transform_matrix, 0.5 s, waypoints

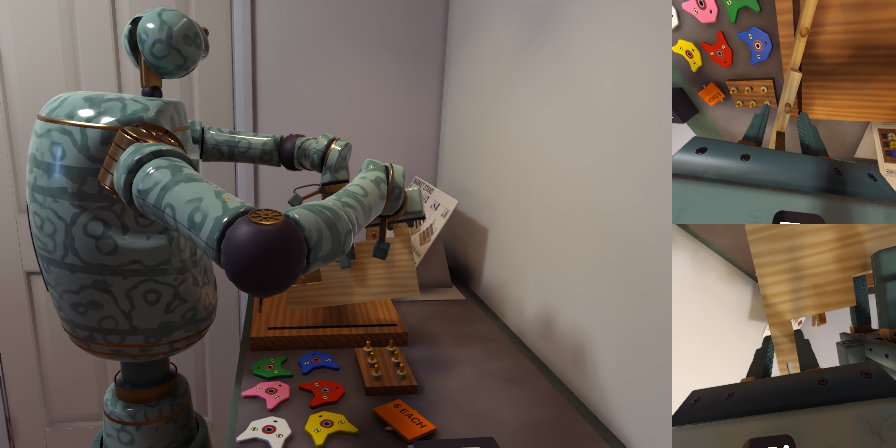R 494 -154 270, 48 74 -47, -88 43 -22, 29. L 405 -110 186, 13 -23 -97, 46 87 -15, 40. Base. Camera 132 -1051 504, 25 94 -24, 97 -25 2
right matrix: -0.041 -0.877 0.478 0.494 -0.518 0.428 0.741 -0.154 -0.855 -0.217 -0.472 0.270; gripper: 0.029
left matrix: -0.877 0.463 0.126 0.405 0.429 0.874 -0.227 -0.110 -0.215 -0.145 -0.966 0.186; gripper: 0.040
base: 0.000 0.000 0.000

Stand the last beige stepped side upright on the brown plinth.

right matrix: -0.040 -0.882 0.469 0.494 -0.516 0.420 0.746 -0.155 -0.856 -0.212 -0.472 0.270; gripper: 0.000
left matrix: -0.875 0.465 0.131 0.410 0.430 0.873 -0.230 -0.119 -0.221 -0.145 -0.964 0.149
base: 0.000 0.000 0.001
